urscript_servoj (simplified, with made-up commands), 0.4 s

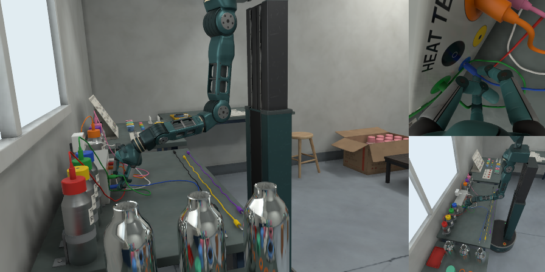R joints -16 -1 86 -38 -25 -138, 517 75 44, 44 -1 -90, -90 1 -44, 16, tips 0 30 105, 8 5 151, -9 5 152. Torso joints 763. Base. Camera 498 1277 447, -25 -95 -20, -96 26 -5
servoj([-0.2750, -0.0201, 1.5065, -0.6619, -0.4367, -2.4090])
rq_move(227)
set_thumb([0.000, 0.030, 0.105])
set_index([0.008, 0.005, 0.151])
set_middle([-0.009, 0.005, 0.152])
set_torso([0.763])
set_base([0.000, 0.000, 0.0000])

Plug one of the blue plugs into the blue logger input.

servoj([-0.2819, -0.0366, 1.5320, -0.6877, -0.4303, -2.3840])
rq_move(220)
set_index([-0.011, -0.007, 0.138])
set_middle([0.011, -0.007, 0.138])
set_base([0.000, 0.000, -0.0004])
